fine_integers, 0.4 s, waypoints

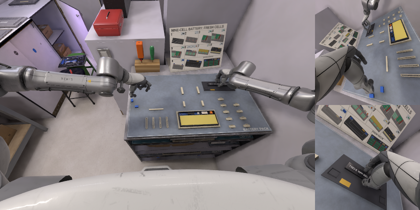R 698 -462 35, -2 0 -100, 100 -5 -2, 24, tips 15 32 135, 25 73 136, 7 73 135, -11 43 71. L 541 68 147, 0 0 -100, -51 86 0, 36, tips 13 -15 127, 16 -87 128, 7 -47 80, -11 -44 71. Base. Camera 125 -4 661, 55 -2 -84, -4 -100 0
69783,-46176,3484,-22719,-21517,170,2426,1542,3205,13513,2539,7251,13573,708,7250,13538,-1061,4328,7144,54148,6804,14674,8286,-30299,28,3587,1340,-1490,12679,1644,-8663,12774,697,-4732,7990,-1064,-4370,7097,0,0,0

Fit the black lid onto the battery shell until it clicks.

69749,-46067,4480,-22737,-21533,128,649,1748,4938,13008,2441,6449,13379,613,6500,13255,-1060,4334,6682,54227,6760,14635,8285,-30297,17,3567,1323,-1485,12678,1645,-8674,12777,698,-4731,7927,-1062,-4370,7107,0,-2,0
